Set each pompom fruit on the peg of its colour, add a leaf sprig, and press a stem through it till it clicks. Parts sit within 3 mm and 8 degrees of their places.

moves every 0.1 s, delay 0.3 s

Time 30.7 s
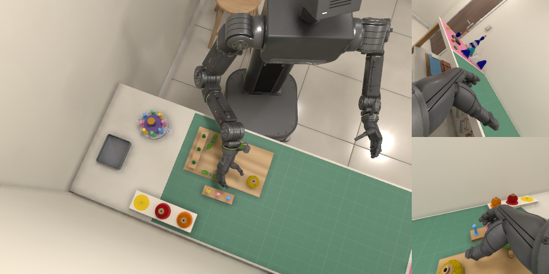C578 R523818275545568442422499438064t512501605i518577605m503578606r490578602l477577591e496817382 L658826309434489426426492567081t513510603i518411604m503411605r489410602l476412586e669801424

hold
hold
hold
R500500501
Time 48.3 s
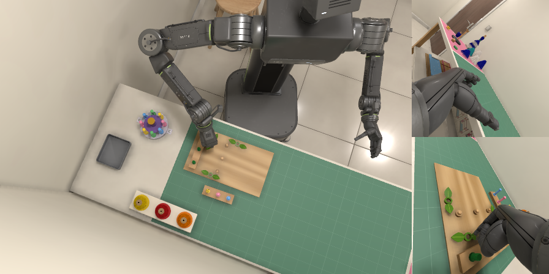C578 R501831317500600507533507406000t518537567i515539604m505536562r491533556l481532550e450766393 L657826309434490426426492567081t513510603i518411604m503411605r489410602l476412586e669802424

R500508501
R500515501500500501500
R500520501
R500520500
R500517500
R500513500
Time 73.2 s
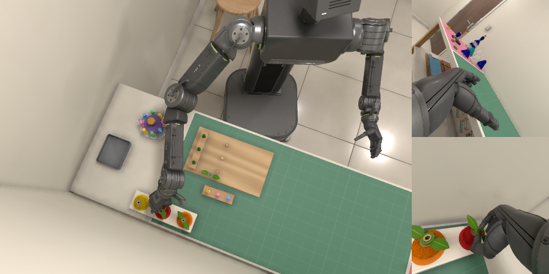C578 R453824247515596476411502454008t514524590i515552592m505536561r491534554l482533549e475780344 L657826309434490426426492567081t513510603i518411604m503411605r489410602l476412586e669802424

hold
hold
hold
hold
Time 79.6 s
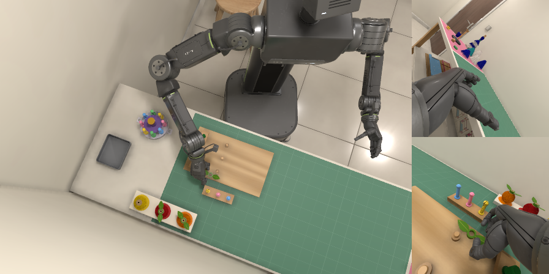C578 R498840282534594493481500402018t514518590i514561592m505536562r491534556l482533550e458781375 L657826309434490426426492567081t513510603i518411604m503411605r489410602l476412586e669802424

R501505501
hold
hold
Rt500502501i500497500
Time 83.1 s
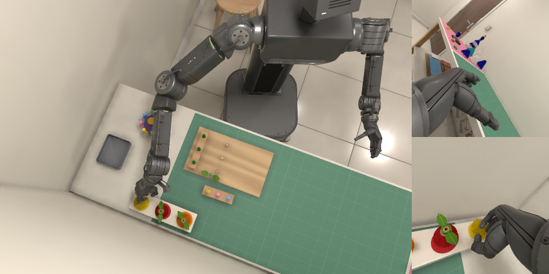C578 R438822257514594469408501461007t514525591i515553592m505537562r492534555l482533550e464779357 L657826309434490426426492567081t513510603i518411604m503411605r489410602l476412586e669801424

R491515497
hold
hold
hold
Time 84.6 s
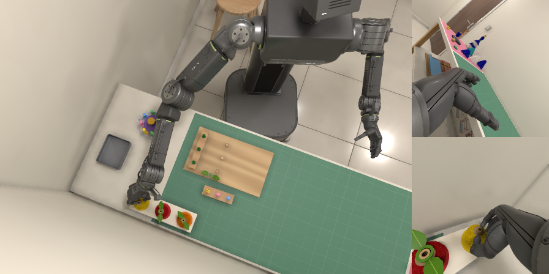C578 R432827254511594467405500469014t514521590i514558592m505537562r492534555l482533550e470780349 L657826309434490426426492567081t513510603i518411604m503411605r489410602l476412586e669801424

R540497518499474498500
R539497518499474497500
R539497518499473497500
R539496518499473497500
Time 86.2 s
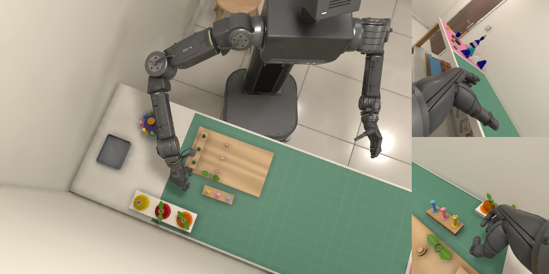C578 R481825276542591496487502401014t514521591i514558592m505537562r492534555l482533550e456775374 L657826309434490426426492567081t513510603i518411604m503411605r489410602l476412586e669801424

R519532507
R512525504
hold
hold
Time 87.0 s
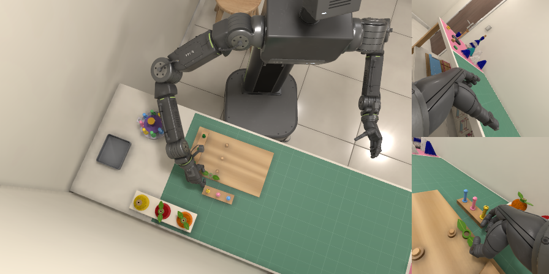C578 R494837281543590506511501401014t514521591i514558592m505537562r492534555l482533550e460783373 L657826309434490426426492567081t513510603i518411604m503411605r489410602l476412586e669801424

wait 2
R508504503499500500500
R515509504
R519514505
R517516504e504506499
R512515503
R507514502
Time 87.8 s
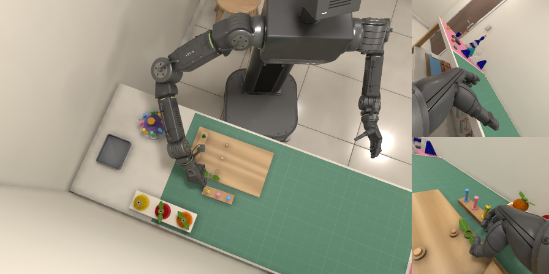C578 R496838281543590505511500401014t514521591i514558592m505537562r492534555l482533550e460783373 L657826309434490426426492567081t513510603i518411604m503411605r489410602l476412586e669801424

hold
hold
R501502501
hold
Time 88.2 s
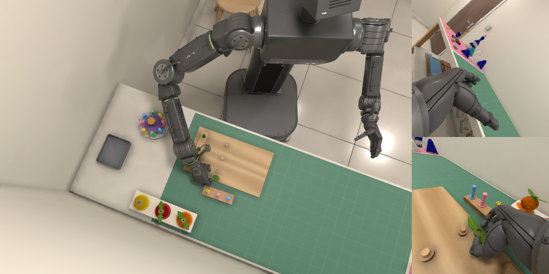C578 R500843282543590505511500401014t514521591i514558592m505537562r492534555l482533550e461785373 L658826309434490426426492567081t513510603i518411604m503411605r489410602l476412586e669801424

hold
R500500502t500503500i500497500
Rt500501500i500499500
Rt500504499i501496499m500500498r500500498l500500499
Rt500504499m500500497l500500498
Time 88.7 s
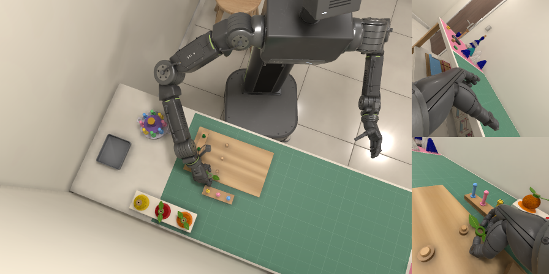C578 R500844282543590505511500401014t514521590i514558591m505537562r492534555l482533550e462786373 L658826309434490426426492567081t513510603i518411604m503411605r489410602l476412586e669801424

Rr500500497
R501500501i500498499m500500497l500500498
Rt500501500i500499500m500500497r500500498l500500498
R501499501r500501498
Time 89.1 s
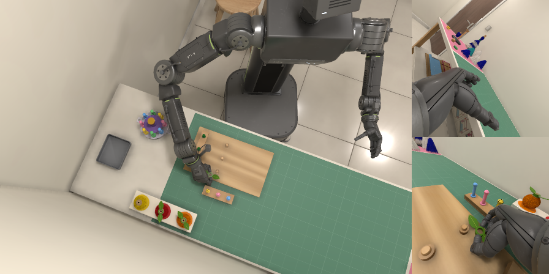C578 R500844282543590505511500401010t515524590i515555591m505537561r492534554l482533549e462786373 L658826309434490426426492567081t513510603i518411604m503411605r489410602l476412586e669802424

R500496501i500499500l500501498
R500492501t500501500i500498500l500501499
R500486501
R500483501t500502500
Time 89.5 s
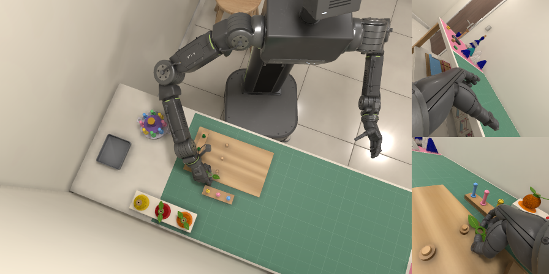C578 R500844282543590505511500401008t515525590i515555591m506537557r492534551l482533547e462786373 L657826309434490426426492567081t513510603i518411604m503411605r489410602l476412586e669801424

R500485501
Ri500498499
hold
hold
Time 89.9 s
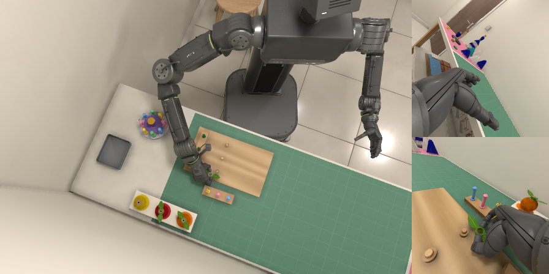C578 R500841282543590505511500401008t515525590i515554591m506537557r492535551l482534546e461784373 L657826309434490426426492567081t513510603i518411604m503411605r489410602l476412586e669801424

hold
Rt500502499
R500497501
R499487500
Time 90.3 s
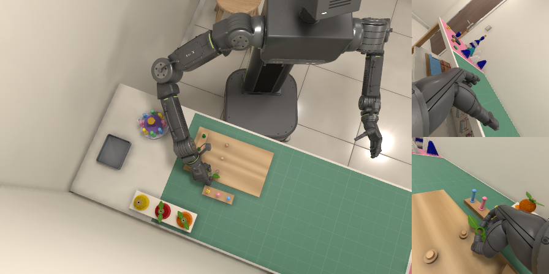C578 R500839282543590505511500401007t515525590i515554591m506537557r492535551l482534546e460783373 L657826309434490426426492567081t513510603i518411604m503411605r489410602l476412586e669801424

R496476499499501500500
R487466496500505500500
R478464492500509500500
R468469488500515500500
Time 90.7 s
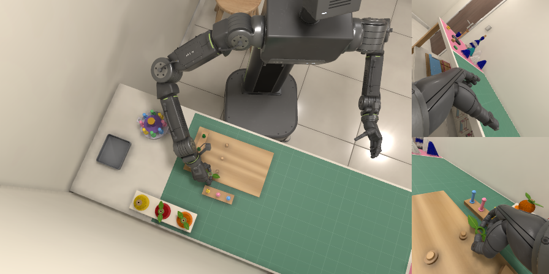C578 R500837282543590505511500401007t514526590i515554591m506537557r492535551l482534546e460783374 L657826309434490426426492567081t513510603i518411604m503411605r489410602l476412586e669801424

R461478485500519499500
R454487483500522500500
R450492482500524500500
R448495481500524500500
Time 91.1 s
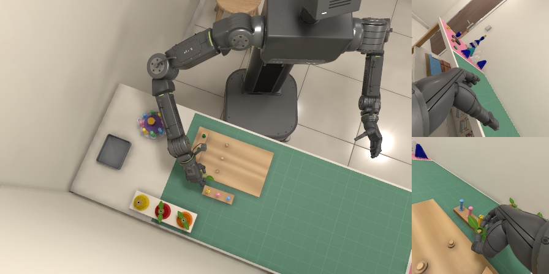C578 R493827279544590500500500400007t514526590i515554591m506537557r492535551l482534546e457778374 L657826309434490426426492567081t513510603i518411604m503411605r489410602l476412586e669801424

R448496481500524500500
R448497480500524500500
R448496480499524501500
R448496480499525501500t500502499i500497499r500500499
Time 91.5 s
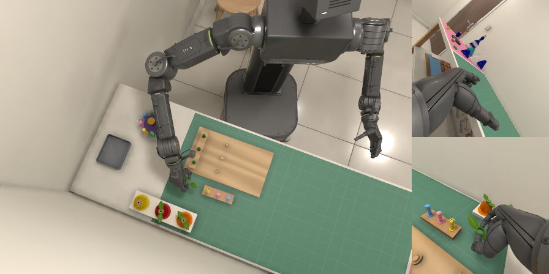C578 R477824273543590489475500403007t514526590i515554591m506537557r492535551l482534546e456776374 L657826309434490426426492567081t513510603i518411604m503411605r489410602l476412586e669801424

R447496480500525501500t500503499m500500499l500500499
R447497480500525501500r500501499
R448497480500525501500r500501499
R448497480500525501500t501503499m500500499
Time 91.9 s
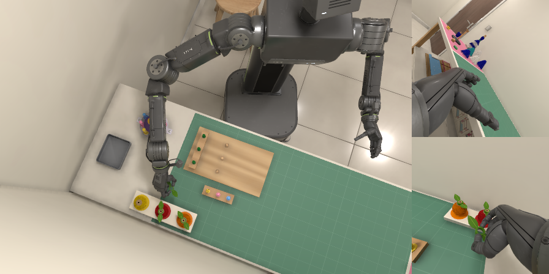C578 R460823266539590478450500413006t514526590i515553591m506537557r492535550l482534546e457776371 L657826309434490426426492567081t513510603i518411604m503411605r489410602l476412586e669801424

R449497480500524501500
R454500482500523501500r500500499
R461504484500521501500
R472512489500515501500
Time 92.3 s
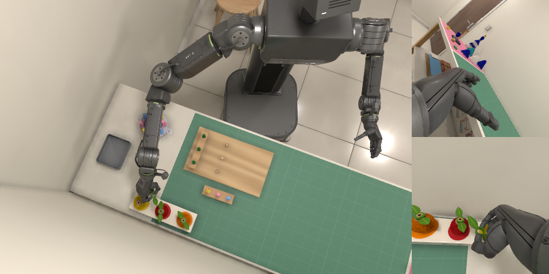C578 R443822259531590469429500430006t514526590i515553591m506537555r492535549l482534545e460778364 L657826309434490426426492567081t513510603i518411604m503411605r489410602l476412586e669801424

R482518493500509501500
R491516497
hold
R499503500t500502500
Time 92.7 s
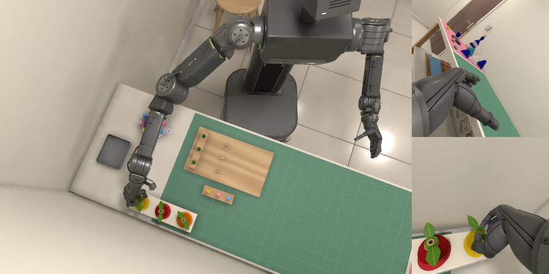C578 R430824254524590463416501446006t515526590i515553591m506537555r492535549l482534545e466778354 L657826309434490426426492567081t513510603i518411604m503411605r489410602l476412586e669801424

Rt500501500i500498500m500500501r500500501
hold
Rl501500501
Rt500502499m500500501r500500501
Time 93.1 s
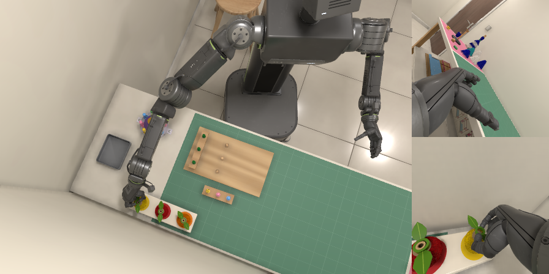C578 R428828253523590463415500448006t515526590i515553591m506537555r492535549l482534545e468778350 L657826309434490426426492567081t513510603i518411604m503411605r489410602l476412586e669801424

hold
hold
hold
R501499501497504504500
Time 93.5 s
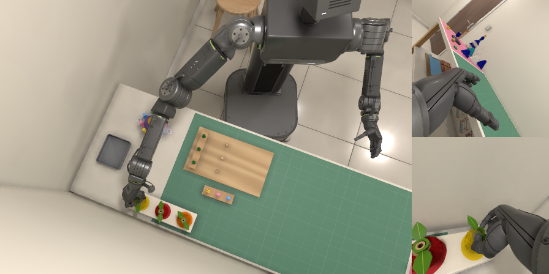C578 R428828253523590463415500448006t515526590i515553591m506537556r492535550l482534546e469778350 L657826309434490426426492567081t513510603i518411604m503411605r489410602l476412586e669801424

R502498502494507507500
R503499502494507507500
R503500501
R501502501
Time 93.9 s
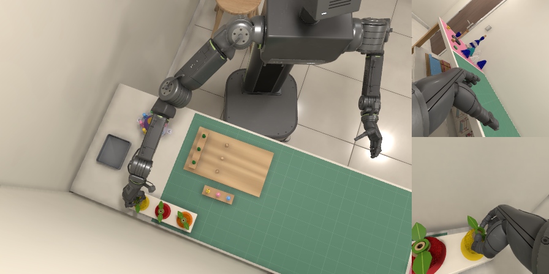C578 R428828253520590461414498450006t515526590i515553592m506537557r492535550l482534546e468779350 L657826309434490426426492567081t513510603i518411604m503411605r489410602l476412586e669801424

R501504500
R500506501
R501506501
R501504501
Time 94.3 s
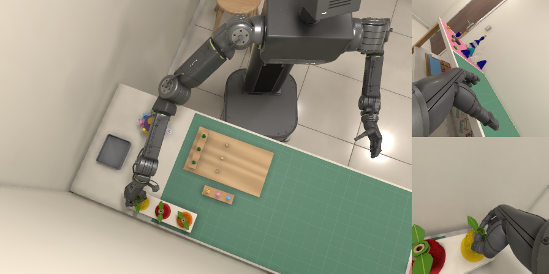C578 R429828253514589456412491454006t515526590i515553592m506537557r492535550l482534546e468781354 L657826309434490426426492567081t513510603i518411604m503411605r489410602l476412586e669801424

hold
hold
hold
Rt500501500
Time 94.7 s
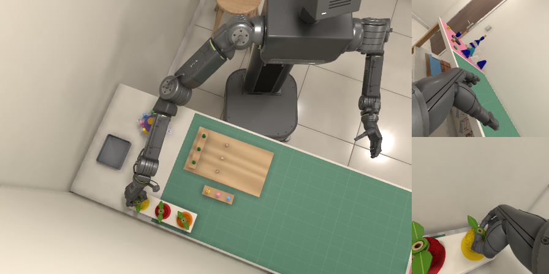C578 R429830253514589456412491454006t515526590i515553592m506537557r492535550l482534546e468782353 L657826309434490426426492567081t513510603i518411604m503411605r489410602l476412586e669801424

Rt500499500i500499500
Ri500501500
Rt500498500i500502500
Rt500497500i500503500
Rt500496501i500503500
Rt499490501i499508500m500500502r500500502l500500501
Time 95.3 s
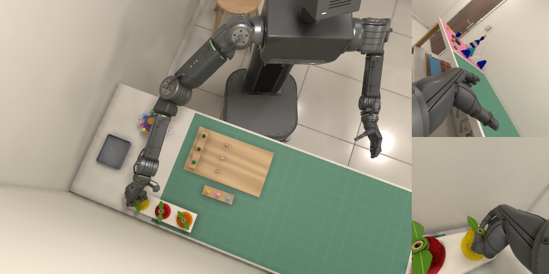C578 R429830253514589456412491454007t515525590i515553592m506537557r492535550l482534546e468782353 L657826309434490426426492567081t513510603i518411604m503411605r489410602l476412586e669801424

Rt498490501i499508500m500500504
Rt498490500m500500504l500500501
Rt499495500m500500503r500500502l500500501
R500493501t500501500m500500502l500500501
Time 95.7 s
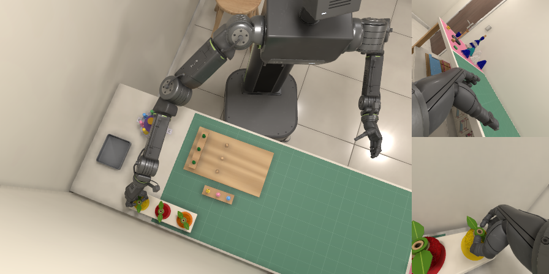C578 R429830253514589456412491454013t515521590i514558592m506537557r492535551l482534546e468782353 L657826309434490426426492567081t513510603i518411604m503411605r489410602l476412586e669801424

R500482501t501502500l500500501e492492504
R500473501r500500501l500500501
R501468501t500501500l500500501
R501473501r500499501l500500501
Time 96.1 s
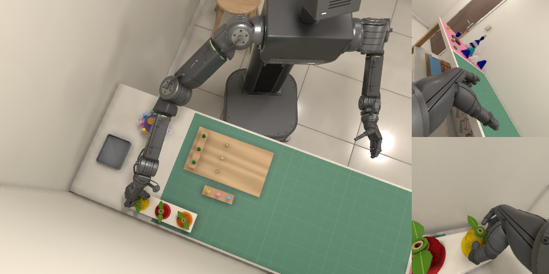C578 R429830253514589456412491454025t513513590i514564592m506537561r492535553l482534547e468782353 L657826309434490426426492567081t513510603i518411604m503411605r489410602l476412586e669801424

hold
hold
Rr500499501l501499501
hold
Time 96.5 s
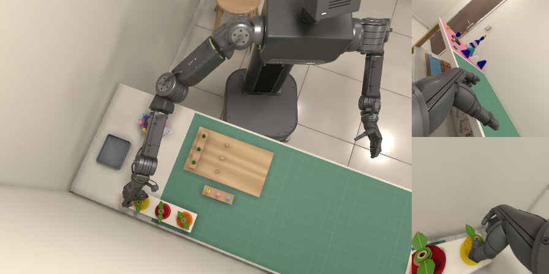C578 R428822253514589456412491454023t513515590i514564592m506537562r492535554l482534549e465778355 L657826309434490426426492567081t513510603i518411604m503411605r489410602l476412586e669802424

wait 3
Rt500499503i499502504
Rt501492510i498510511
Rt502483513i499519512
Rt501477510i500521507
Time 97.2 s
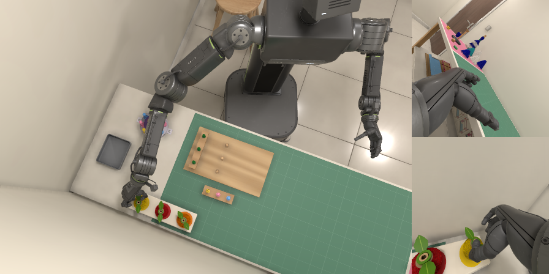C578 R429820253514589456412491454023t513515590i514564592m506537562r492534555l482533550e465778355 L657826309434490426426492567081t513510603i518411604m503411605r489410602l476412586e669802424

Rt500482504i501514502
Rt498490500
Rt498496499
hold
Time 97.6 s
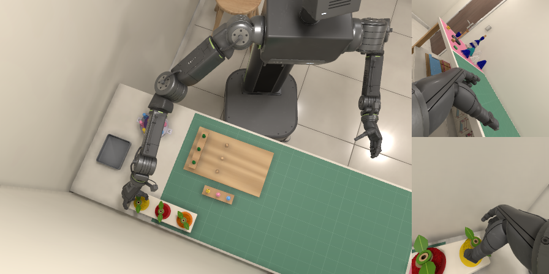C578 R429820253514589456412491454052t515496604i512585604m506537562r492534555l482533550e465778355 L657826309434490426426492567081t513510603i518411604m503411605r489410602l476412586e669802424

R501498501
Re504506498
Re509513497
Ri500501500e515520495
Re519523493
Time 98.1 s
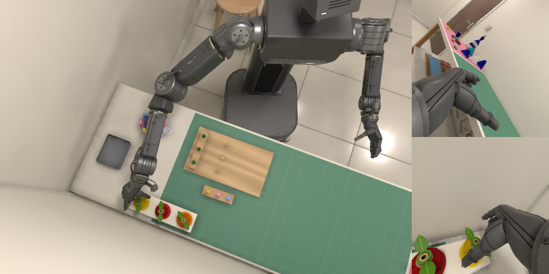C578 R429820253514589456412491454060t513490603i513588604m506537562r492534555l482533550e465778355 L657826309434490426426492567081t513510603i518411604m503411605r489410602l476412586e669802424

R500500501e521522491
Re522520490
Re524518488
R504500507500500499500t500505501i500494501e520520496
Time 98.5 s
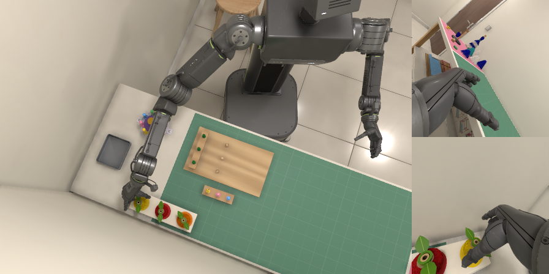C578 R429819253514589456412491454061t513489603i513588604m506537562r492534555l482533550e468783354 L657826309434490426426492567081t513510603i518411604m503411605r489410602l476412586e669801424

R511500517499498498500t500511501i500489501
R519500530497496497500t500511501i500488501
R527499543496494496500t500513500i500491499
R533499552495493494500t500512500i500492499
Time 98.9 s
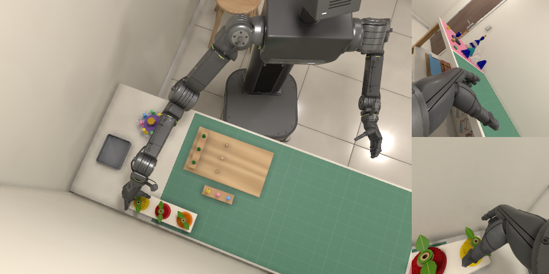C578 R429820253515589456412492454056t513492604i513584605m506537562r492534555l482533550e475789351 L657826309434490426426492567081t513510603i518411604m503411605r489410602l476412586e669801424

R538499557495491493500t500513500i500489500
R540499559495491493500t500513500i500487500
R541499559495490493500t500511500i500488500
R540499559495490493500t500508500i500495500
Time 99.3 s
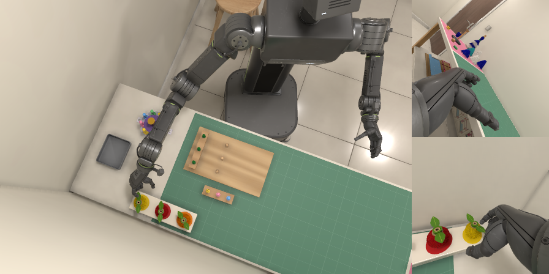C578 R437820266521586454414494449034t513507604i513571605m506537562r492534555l482533550e476799365 L657826309434490426426492567081t513510603i518411604m503411605r489410602l476412586e669801424

R540499559495490493500t500497500
R540499559495490492500t500508498i501488497r500500499
R540499559495491492500t500501500i500497500r499500500
R541500559495491492500t501508499i501493499
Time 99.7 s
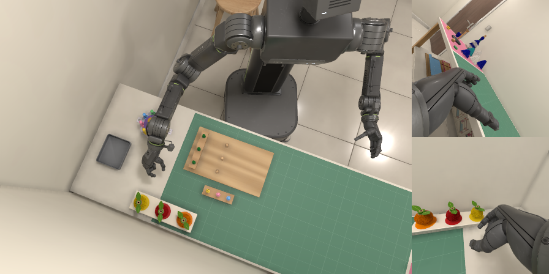C578 R450820285532581451419496441016t513519605i513560605m506537562r492534555l482533550e477806386 L657826309434490426426492567081t513510603i518411604m503411605r489410602l476412586e669802424

R541500558495490493500t502520494i503483494m500500498r500501498l500500498
R541500558495490493500t500502500i500498500m500500501r500501500l500500501
R540500558495490493500t499495501i498507501r500500501l500500501
R540505555495490492500t499489503i498513504
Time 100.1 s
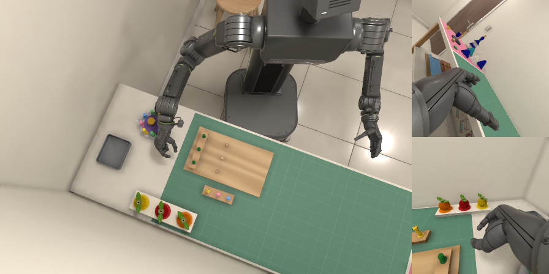C578 R463819304542576450425498434010t513523604i513553605m506537562r491533555l482533550e483809407 L657826309434490426426492567081t513510603i518411604m503411605r489410602l476412586e669802424

R540512550495491492500
R535521539495492493500
R527529524
R518528511 L500500500
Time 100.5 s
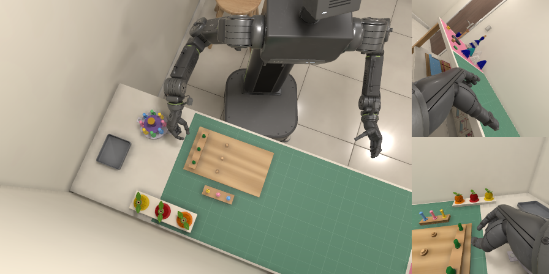C578 R475820322552570451432499427011t513523604i513555605m506537563r491534556l482533550e493807427 L658826309434489426426492567081t513510603i518411604m503411605r489410602l476412586e669802424

R510519503
hold
R502503500
hold
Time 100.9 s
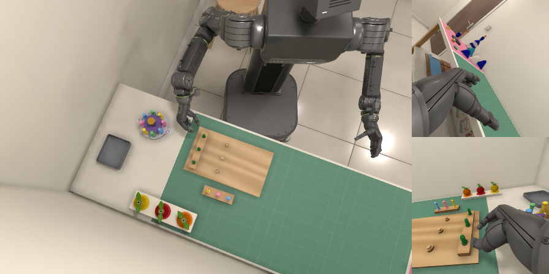C578 R484828330558566451436500423013t513521604i513557606m506537563r491534556l482533550e503804437 L658826309434489426426492567081t513510603i518411604m503411605r489410602l476412586e669802424

hold
hold
hold
hold
R499500499
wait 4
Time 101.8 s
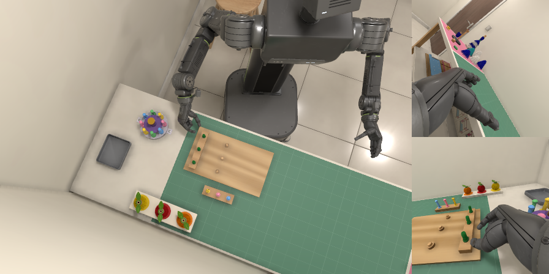C578 R485829330558565452436500423013t513521604i513557606m506537563r491534556l482533550e504804437 L658826309434489426426492567081t513510603i518411604m503411605r489410602l476412586e669802424

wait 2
R505505495
R511510491
R516515487
R517517486e507509491
R516516487e503506493
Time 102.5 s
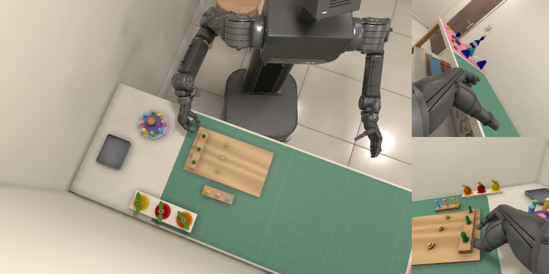C578 R485830329558565452436500423013t513521604i513557606m506537563r491534556l482533550e504805437 L658826309434489426426492567081t513510603i518411604m503411605r489410602l476412586e669802424

R513513489e499503495
R509508493e498501497
Re499500499
hold
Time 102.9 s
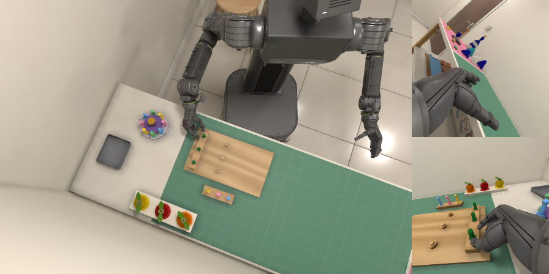C578 R490835325558565452436500423013t513521604i513557606m506537563r491534556l482533550e506807434 L658826309434490426426492567081t513510603i518411604m503411605r489410602l476412586e669802424

hold
hold
Rt500503500i500496500
Rt500506500i500494500
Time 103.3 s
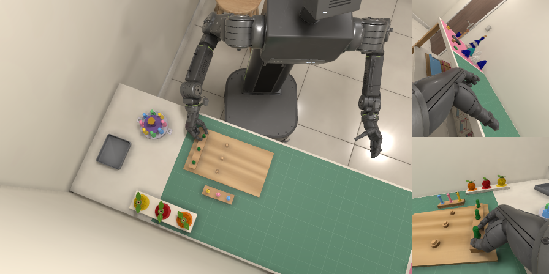C578 R492837323558565452436500423013t513521604i513557606m506537563r491534556l482533550e505808433 L658826309434489426426492567081t513510603i518411604m503411605r489410602l476412586e669801424

Ri500494500
Rt500505500i500494500
Rt500504500
hold
Rt500504499i501494498m500500499r500500499l500500499
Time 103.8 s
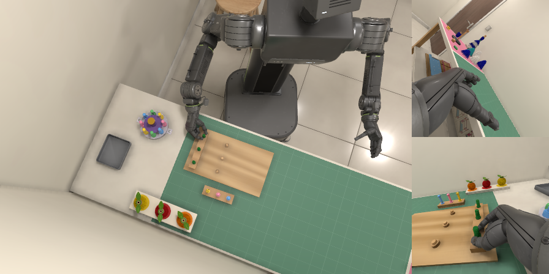C578 R492837323558565452436500423006t513526604i513552606m506537563r491534556l482533550e505808433 L658826309434489426426492567081t513510603i518411604m503411605r489410602l476412586e669801424

Rt500507498i501491497m500500497r500500497l500500498
R500499500l501500498
R499489500500501500500t501509497i502491497m500500497l501500498
R499477500m500500497r500500498l501500498
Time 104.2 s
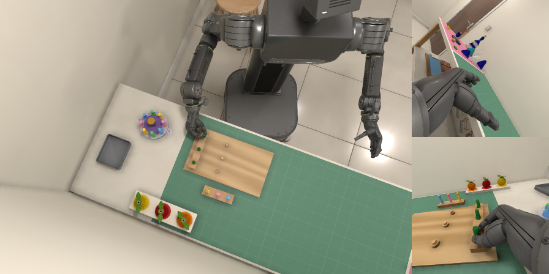C578 R492837323558565452436500423003t513528605i513550606m506537563r491534556l482533550e505808433 L658826309434489426426492567081t513510603i518411604m503411605r489410602l476412586e669801424

R498464497r500500498
R496458492500501500500t501508498i501491497m500500497r500500498l500500498
R489458483500506500500
R484464473500512500500m500500497r500500498l500500498
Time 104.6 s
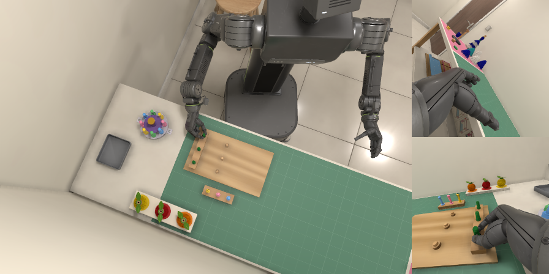C578 R492834323558565451436500423001t513528604i514548606m506537559r491534553l482533548e505808433 L658826309434489426426492567081t513510603i518411604m503411605r489410602l476412586e669801424

R481474466500518500500
R481483462500522500500e508525453
R481490459500524500500e509522451
R480494456500525500500e506518449
